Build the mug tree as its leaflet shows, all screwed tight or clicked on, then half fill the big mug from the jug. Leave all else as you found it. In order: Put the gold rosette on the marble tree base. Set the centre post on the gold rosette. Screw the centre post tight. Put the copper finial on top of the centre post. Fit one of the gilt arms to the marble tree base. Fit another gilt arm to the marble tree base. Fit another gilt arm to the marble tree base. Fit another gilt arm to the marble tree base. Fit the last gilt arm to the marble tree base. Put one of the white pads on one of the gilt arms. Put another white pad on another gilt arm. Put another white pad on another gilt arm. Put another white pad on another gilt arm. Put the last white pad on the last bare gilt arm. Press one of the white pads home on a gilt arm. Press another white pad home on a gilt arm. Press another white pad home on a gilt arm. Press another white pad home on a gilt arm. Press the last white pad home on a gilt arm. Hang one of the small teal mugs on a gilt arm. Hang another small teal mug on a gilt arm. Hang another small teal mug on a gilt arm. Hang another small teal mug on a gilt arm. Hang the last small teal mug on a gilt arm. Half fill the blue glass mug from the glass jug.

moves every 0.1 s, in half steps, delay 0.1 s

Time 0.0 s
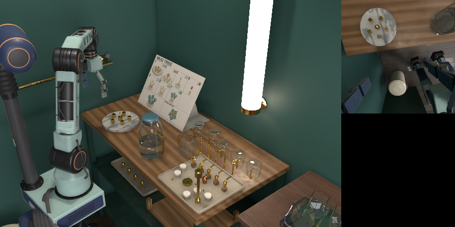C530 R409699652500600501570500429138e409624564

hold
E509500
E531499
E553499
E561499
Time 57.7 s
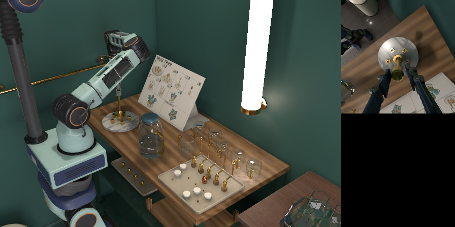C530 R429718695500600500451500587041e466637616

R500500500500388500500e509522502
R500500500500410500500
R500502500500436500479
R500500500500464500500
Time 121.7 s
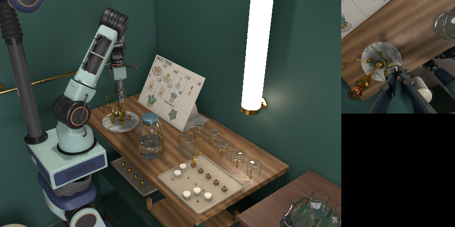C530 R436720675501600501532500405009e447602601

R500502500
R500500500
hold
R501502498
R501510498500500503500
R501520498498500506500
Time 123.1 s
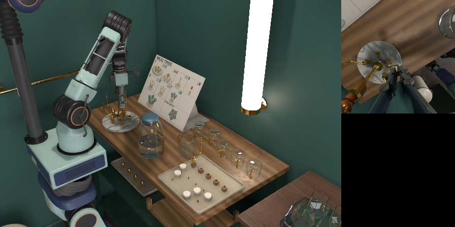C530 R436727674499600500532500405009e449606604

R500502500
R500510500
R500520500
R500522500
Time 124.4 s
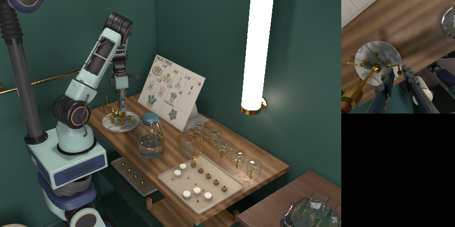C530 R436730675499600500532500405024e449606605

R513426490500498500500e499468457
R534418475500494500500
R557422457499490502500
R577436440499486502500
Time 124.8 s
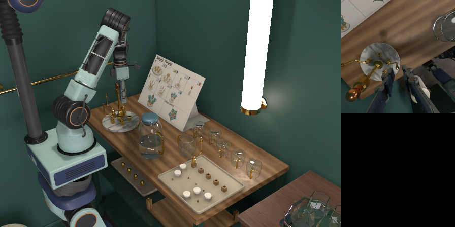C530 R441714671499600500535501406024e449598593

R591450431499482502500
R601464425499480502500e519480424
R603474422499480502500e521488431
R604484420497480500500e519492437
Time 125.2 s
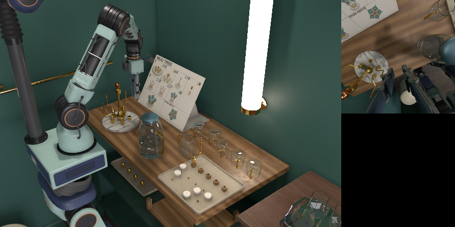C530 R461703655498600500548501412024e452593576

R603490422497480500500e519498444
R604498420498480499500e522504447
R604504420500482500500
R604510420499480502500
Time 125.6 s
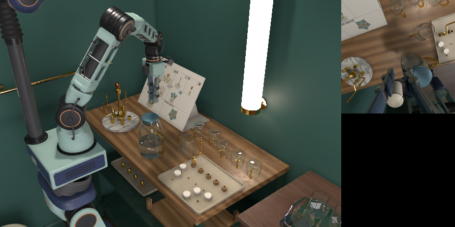C530 R481702640498600499559501419024e456593567

R605516423497480500500
R606522422498480499500
R603528422500480500500e544532458
R599534424500482500500e548540459
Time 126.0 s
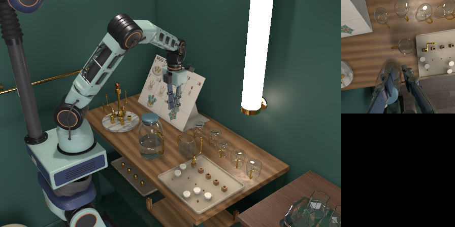C530 R507706621497600498571501430024e466599555

R597542427498482499500e549544464
R584546438498484499500
R567548450500488500500
R545546466501492498500
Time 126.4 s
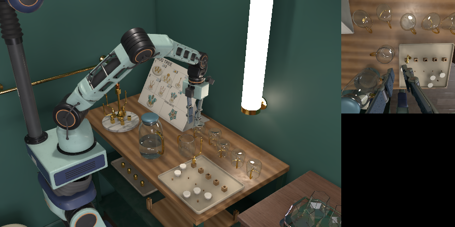C530 R527715606496600498580502440024e477609548

R526538482500494497500
R510528493
R503518500
R499508502
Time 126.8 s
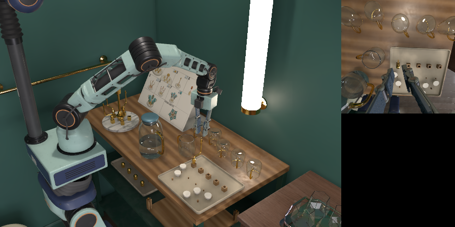C530 R532722602497600498582501443024e480613548

hold
hold
hold
R500508500500502500500
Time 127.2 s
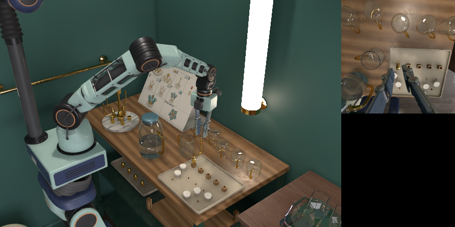C530 R532723602497600497582501442024e479613548

R501518498
R501532498500504500500
R500540500502504501500
R500538500502504501500
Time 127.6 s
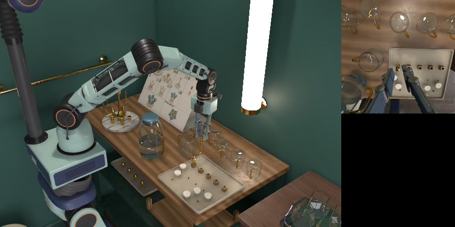C530 R532729602497600498580501440024e482615549

R500530500
R500520500e507512498
R499514502e505510496
R500506500
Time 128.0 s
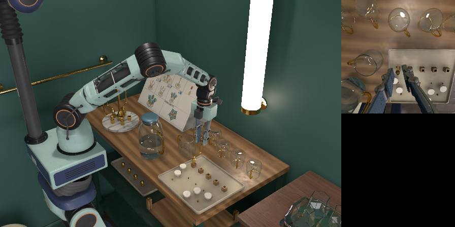C530 R532734602496600498580502440024e483618549

hold
R500500500500500500476
hold
hold
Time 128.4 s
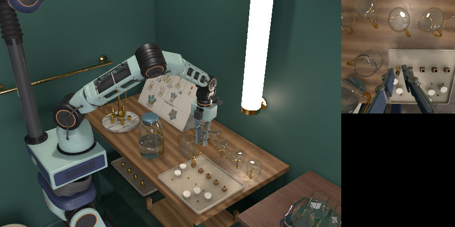C530 R532734602496600498580502440014e483618549

hold
hold
hold
hold
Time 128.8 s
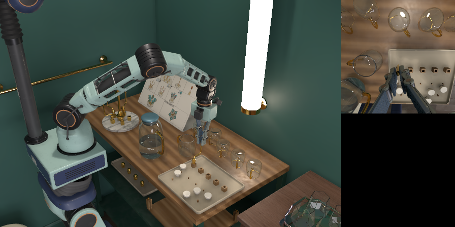C530 R532734602497600498580502440009e483618549

hold
R500486500
R502468501
R500442503
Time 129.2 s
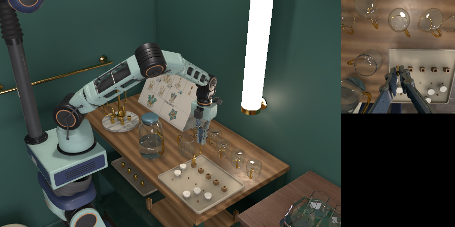C530 R532732602496600498580502440009e483618549

R497420508
R484406521498504499500
R470406537498508499500e464456511
R453412560500510500500
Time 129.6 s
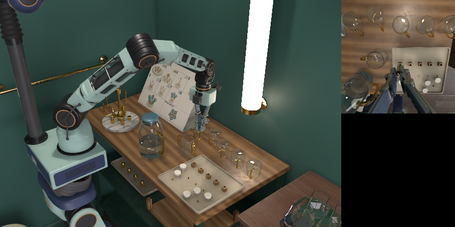C530 R530715605497600498578501438009e477610549

R439422572500514500500
R428432583500516500500
R420440590500518500500
R419450592500518500500e467476545
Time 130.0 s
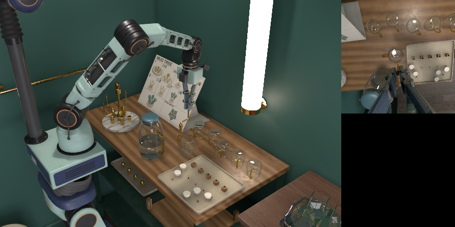C530 R513697624498600499570500428009e466599558

R418458593500518500500e474484545
R416470597500520500500e477490550
R413480600501520498500e479496554
R412494599501520498500
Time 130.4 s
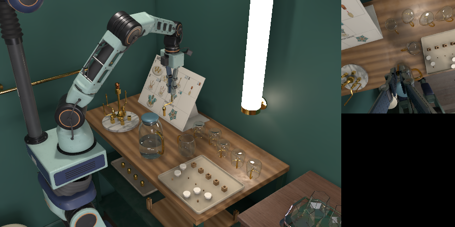C530 R497690643499600499560500420009e461596566

R412506599503520500500
R412520601502520501500
R413530600502518501500
R416540597501518498500e494528575
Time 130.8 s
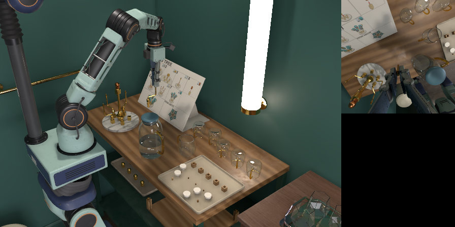C530 R475693667499600499546500411009e457600585

R418548591502518497500e493534577
R420556590503518500500
R424560588503518500500
R435564574503514500500
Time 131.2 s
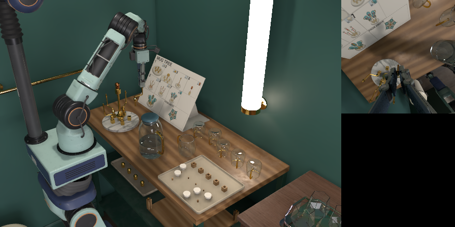C530 R460703684499600500535500406009e455606599

R451564556503510500500
R472558534503508500500
R488548516
R496532505
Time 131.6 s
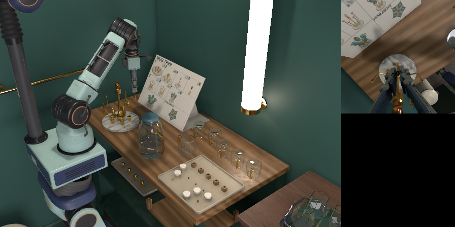C530 R450718695500600500528500404009e451616613

R500520500
hold
R501502498
hold
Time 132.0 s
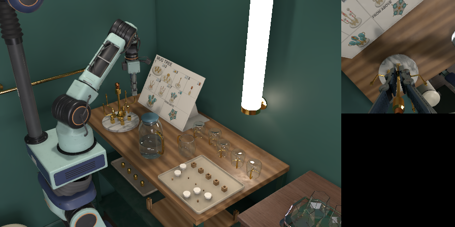C530 R450720695500600501528501404009e452617614

hold
R503510500e507508500
R503520500500502500500e509514504
R501524498
R500520500
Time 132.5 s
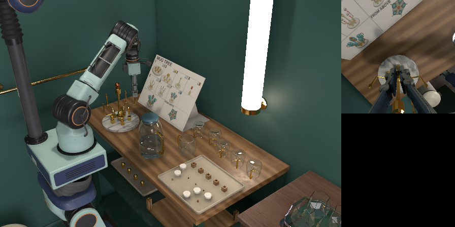C530 R450724695500600501527501404009e453619614

R500516500
R500514500
hold
hold
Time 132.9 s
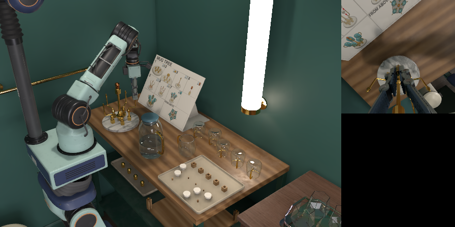C530 R450727695500600501527501404009e453620615

hold
R500510500
R500520500
R500522500
R500516500500500500515
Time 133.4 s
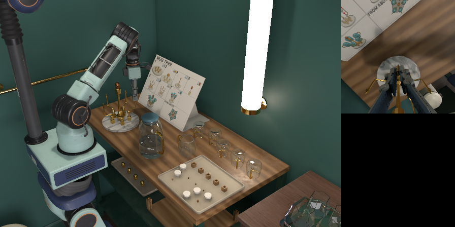C530 R450729695500600501527501404009e453621616

R500508500
R500502500
hold
hold
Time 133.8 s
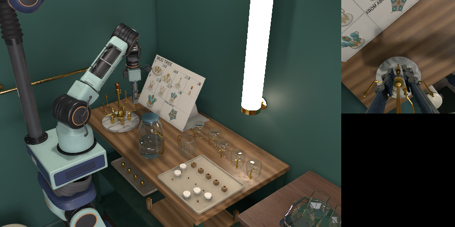C530 R450731695500600501527501404024e453622616

R500500500
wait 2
R500488500
R501474498500500500518
R506458492500502500500
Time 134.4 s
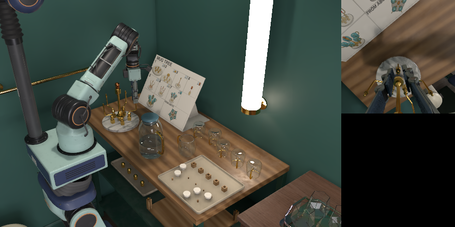C530 R450728695500600501527501404024e453620615

R516452482498504499500
R537458457498506499500
R556472435499510502500e526462442
R573484415499514502500e533462429
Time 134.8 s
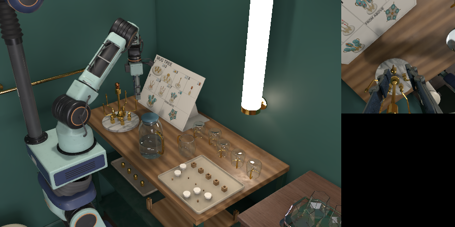C530 R458720686500600500523500403042e455612607

R581492405500518500500e529462427
R582500404500518500500
R584504401499518502500
R585508399499516502500
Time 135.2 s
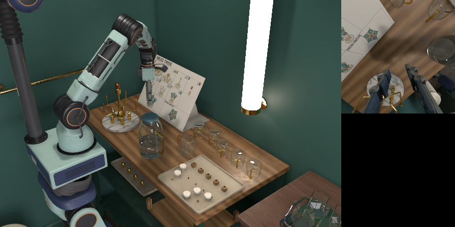C530 R476719666500600501510501400042e461605591

R582510399498516499500
R578510399498518499500e517488438
R576510395497518500500
R573510392499518502500
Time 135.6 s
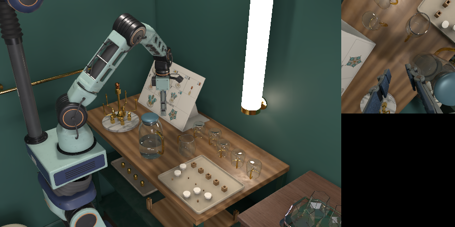C530 R493721643500600501497501400042e464602577

R570510390500518500500
R566510387498518499500
R563512385498516499500e509496442
R558510386500516500500e508498439
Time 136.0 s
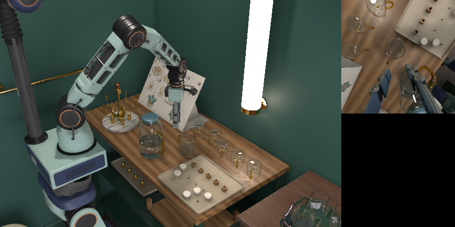C530 R508724619500600501484501401042e466600564

R553510382500518500500e505498444
R551510381498518499500e502500447
R547512380498518499500e502502447
R542512379499518502500e502504447
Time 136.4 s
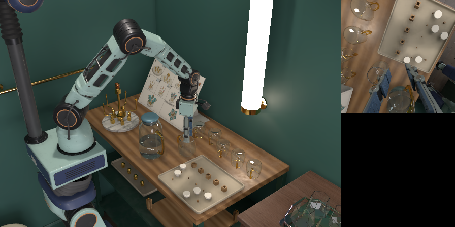C530 R520726593500600501471501404042e467599551

R541512378499516502500e502508447
R540516380498516499500e504512448
R539522377498518499500
R536532385498516499500
